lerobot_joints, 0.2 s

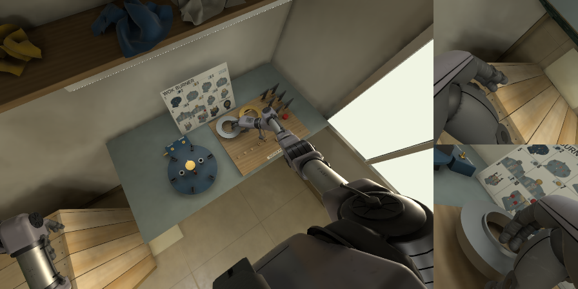R joints 24 25 37 90 -54 -98, 521 -380 48, 25 21 -94, 72 61 33, 50, tips 15 14 124, 23 79 125, 5 79 126, -11 40 66, -27 37 60. L joints 12 37 99 23 -105 0, 410 524 292, -54 21 -81, -84 -13 52, 96, tips 15 12 123, 26 -105 124, 5 -106 125, -16 -106 122, -40 -102 103. Torso joints 786. Base. Camera 208 -29 943, 31 -19 -93, -53 -85 0
{"right_j1.pos": 23.8, "right_j2.pos": 25.0, "right_j3.pos": 36.7, "right_j4.pos": 90.4, "right_j5.pos": -53.7, "right_j6.pos": -98.2, "right_grip.pos": 52, "right_thumb_x.pos": 15.0, "right_thumb_y.pos": 14.4, "right_thumb_z.pos": 124.1, "right_index_x.pos": 23.4, "right_index_y.pos": 79.1, "right_index_z.pos": 125.5, "right_middle_x.pos": 5.0, "right_middle_y.pos": 79.2, "right_middle_z.pos": 125.6, "right_ring_x.pos": -11.3, "right_ring_y.pos": 40.3, "right_ring_z.pos": 66.5, "right_little_x.pos": -27.0, "right_little_y.pos": 37.3, "right_little_z.pos": 59.8, "left_j1.pos": 12.0, "left_j2.pos": 37.4, "left_j3.pos": 98.6, "left_j4.pos": 23.3, "left_j5.pos": -105.1, "left_j6.pos": 0.2, "left_grip.pos": 100, "left_thumb_x.pos": 15.0, "left_thumb_y.pos": 12.0, "left_thumb_z.pos": 123.1, "left_index_x.pos": 25.9, "left_index_y.pos": -105.4, "left_index_z.pos": 124.4, "left_middle_x.pos": 5.0, "left_middle_y.pos": -106.2, "left_middle_z.pos": 125.3, "left_ring_x.pos": -16.1, "left_ring_y.pos": -106.4, "left_ring_z.pos": 121.7, "left_little_x.pos": -39.7, "left_little_y.pos": -102.0, "left_little_z.pos": 103.2, "t1.pos": 785.9, "forward.pos": 0.0, "left.pos": 0.0, "turn_left.pos": 0.0}

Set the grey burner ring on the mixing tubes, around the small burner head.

{"right_j1.pos": 23.8, "right_j2.pos": 24.9, "right_j3.pos": 36.9, "right_j4.pos": 90.1, "right_j5.pos": -53.7, "right_j6.pos": -97.8, "right_grip.pos": 51, "right_thumb_x.pos": 15.1, "right_thumb_y.pos": 15.4, "right_thumb_z.pos": 124.1, "right_index_x.pos": 23.4, "right_index_y.pos": 78.2, "right_index_z.pos": 125.5, "right_middle_x.pos": 5.0, "right_middle_y.pos": 78.3, "right_middle_z.pos": 125.6, "right_ring_x.pos": -11.3, "right_ring_y.pos": 39.9, "right_ring_z.pos": 66.2, "right_little_x.pos": -27.0, "right_little_y.pos": 37.3, "right_little_z.pos": 59.8, "left_j1.pos": 11.9, "left_j2.pos": 37.4, "left_j3.pos": 98.6, "left_j4.pos": 23.4, "left_j5.pos": -105.1, "left_j6.pos": 0.3, "left_grip.pos": 100, "left_thumb_x.pos": 15.0, "left_thumb_y.pos": 12.0, "left_thumb_z.pos": 123.1, "left_index_x.pos": 25.9, "left_index_y.pos": -105.4, "left_index_z.pos": 124.4, "left_middle_x.pos": 5.0, "left_middle_y.pos": -106.2, "left_middle_z.pos": 125.3, "left_ring_x.pos": -16.1, "left_ring_y.pos": -106.4, "left_ring_z.pos": 121.7, "left_little_x.pos": -39.7, "left_little_y.pos": -102.0, "left_little_z.pos": 103.2, "t1.pos": 785.9, "forward.pos": 0.0, "left.pos": 0.1, "turn_left.pos": 0.0}
